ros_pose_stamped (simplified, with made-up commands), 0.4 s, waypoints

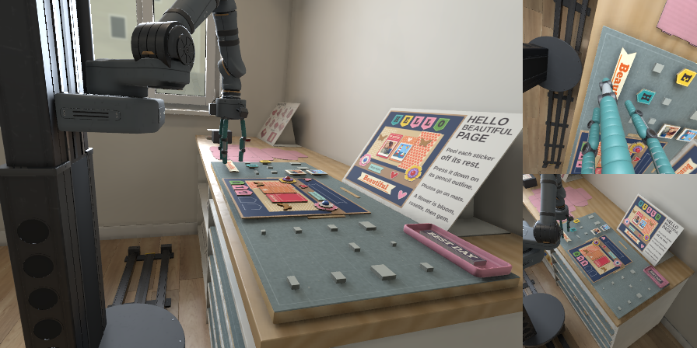R 367 159 60, 1 0 -100, 49 87 0, 65. Base. Camera 220 -791 251, 26 93 -25, 97 -25 7
pose: {position: {x: 0.3671, y: 0.1591, z: 0.0603}, orientation: {x: 0.253, y: 0.967, z: 0.000, w: 0.004}}
gripper: {position: 0.0650}
base: {forward: 0.0000, left: 0.0000, turn_left: 0.000}

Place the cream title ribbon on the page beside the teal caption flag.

pose: {position: {x: 0.3671, y: 0.1591, z: 0.0405}, orientation: {x: 0.257, y: 0.967, z: 0.001, w: 0.003}}
gripper: {position: 0.0570}
base: {forward: 0.0000, left: 0.0001, turn_left: 0.000}
